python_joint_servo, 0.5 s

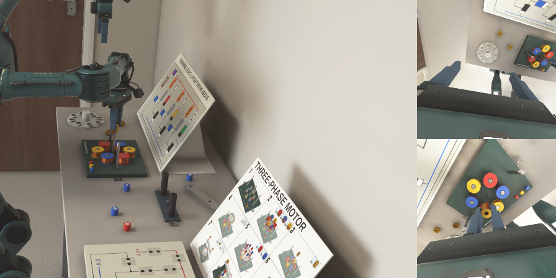R joints 96 12 -97 85 96 -84 109, 465 7 131, 1 0 -100, -59 -81 0, 20. L joints 143 54 -127 89 118 -98 28, 448 348 332, 0 0 -100, 0 -100 0, 110. Torso joints 344. Base. Camera 188 -1735 896, 30 86 -41, 95 -27 13
right.servo_j([1.670, 0.203, -1.701, 1.484, 1.673, -1.468, 1.896])
right.gripper.move(0.020)
left.servo_j([2.489, 0.940, -2.224, 1.561, 2.063, -1.717, 0.485])
left.gripper.move(0.110)
torso.move(0.344)
base.move(0.000, 0.000, 0.000)

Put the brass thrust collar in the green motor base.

right.servo_j([1.649, 0.203, -1.711, 1.484, 1.657, -1.453, 1.893])
right.gripper.move(0.000)
